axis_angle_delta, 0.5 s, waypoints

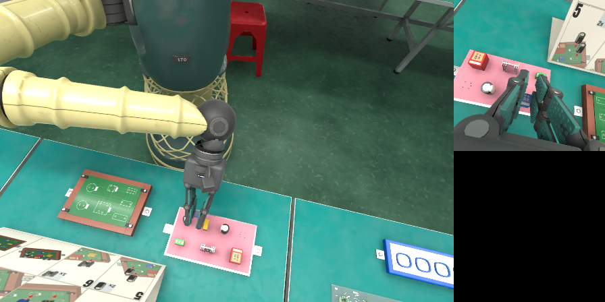R 729 21 875, 60 -22 -77, -36 -93 -2, 14. Camera 869 31 1429, -48 13 -87, 12 99 8

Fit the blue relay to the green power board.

position: -3.4 -6.8 -0.1; rotation: -0.04 -0.01 -1.00 38.4; gripper: 0.0
